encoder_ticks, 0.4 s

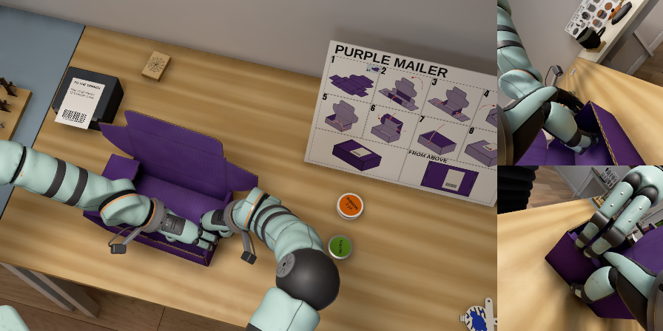R joints 108 39 -133 86 -9 30 77, 497 -100 20, 1 -8 -100, -2 100 -8, 4, tips 14 35 102, 17 52 104, 4 52 103. L joints 106 35 -114 100 -58 2 147, 449 -70 80, 11 -20 -97, -6 98 -21, 50, tips 13 -8 104, 18 -70 105, 4 -70 106. Torso joints 230. Base. Camera 132 -304 1346, 37 14 -92, 32 -95 -1
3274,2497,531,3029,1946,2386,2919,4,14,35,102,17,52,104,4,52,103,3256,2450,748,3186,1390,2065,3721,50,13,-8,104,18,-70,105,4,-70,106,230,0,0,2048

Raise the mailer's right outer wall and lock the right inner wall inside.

3266,2484,528,3022,1949,2377,2926,0,15,48,96,17,41,100,4,48,102,3271,2467,757,3199,1390,2107,3706,39,13,-8,105,18,-60,105,4,-60,106,229,0,0,2048
